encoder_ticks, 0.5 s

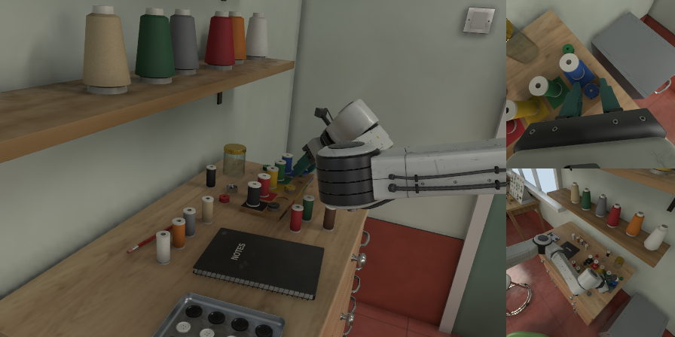R joints 24 77 99 110 144 72 -74, 515 -609 886, 22 -61 -76, -94 -35 1, 34. Torso joints 338. Base. Camera 975 344 1281, -29 -88 -36, -96 29 7
2324,2922,3174,3302,3683,2866,1204,34,338,0,0,2048

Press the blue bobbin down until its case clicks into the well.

2328,2940,3166,3300,3664,2866,1205,14,339,0,0,2048
